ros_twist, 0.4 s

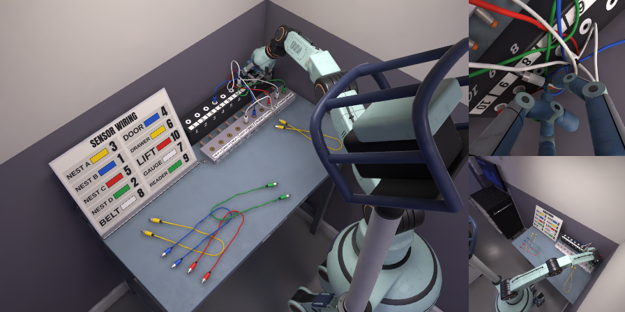R 736 -267 123, 52 20 -83, 77 30 56, 26, tips 0 29 103, 15 8 147, -15 9 147. Base. Camera -89 673 1240, 41 -43 -80, -72 -70 0

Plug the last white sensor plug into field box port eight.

twist: {linear: {x: 0.004, y: 0.003, z: -0.010}, angular: {x: 0.00, y: 0.00, z: 0.00}}
gripper: {position: 0.026}
thumb: {thumb_x: 0.000, thumb_y: 0.000, thumb_z: 0.000}
index: {index_x: 0.000, index_y: 0.000, index_z: 0.000}
middle: {middle_x: 0.000, middle_y: 0.000, middle_z: 0.000}
cmd_vel: {linear: {x: 0.000, y: 0.000}, angular: {z: 0.000}}
